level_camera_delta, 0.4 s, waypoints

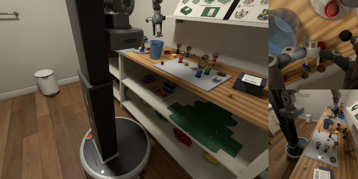R 228 200 1221, 19 98 7, 7 -8 99, 28, tips 0 -27 159, 30 95 176, 0 24 160, -30 95 176. Base. Camera 1226, 2 55 84, 100 -3 0

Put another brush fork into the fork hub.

R425498573504506494485t500506498i500500500m500491496r500500500 B500500500
